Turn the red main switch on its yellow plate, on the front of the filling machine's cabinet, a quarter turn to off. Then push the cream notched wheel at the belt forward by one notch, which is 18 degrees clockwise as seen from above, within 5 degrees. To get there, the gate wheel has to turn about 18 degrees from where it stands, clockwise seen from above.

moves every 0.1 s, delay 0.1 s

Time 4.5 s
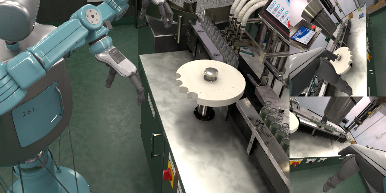C539 R483639430500600500582500443096t515488623i521606624m504606625e417604387 L507632531500600500418500557096t515512623i521394624m504394625e466641582

hold
R500503500 L500503500e503504499
R501509499e502508498 L501509499e507512496
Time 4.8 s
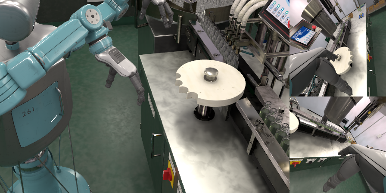C539 R483639430500600500582500443096t515488623i521606624m504606625e417604387 L507633531500600500418500557096t515512623i521394624m504394625e466642582

R502517499e505516497 L502516499e511521493
R502524499500500501500e507522495 L502523499e512528492
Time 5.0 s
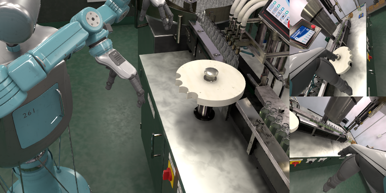C539 R483643429500600500582500443096t515488623i521606624m504606625e418608386 L507636530500600500418500557096t515512623i521394624m504394625e468646581

R501528500e508525494 L501528499501500501500e510532494
R500528500e508524494 L501527499e506530495
